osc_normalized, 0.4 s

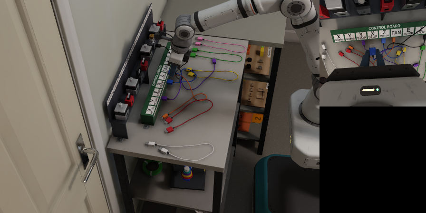R 643 7 140, 23 -2 -97, -11 -99 0, 18. Base. Camera 438 1260 1314, 14 -66 -73, -99 -15 -6

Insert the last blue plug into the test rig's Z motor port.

[0.039, -0.094, -0.014, 0.000, 0.000, 0.000, 1.00, 0.000, 0.000, 0.000]
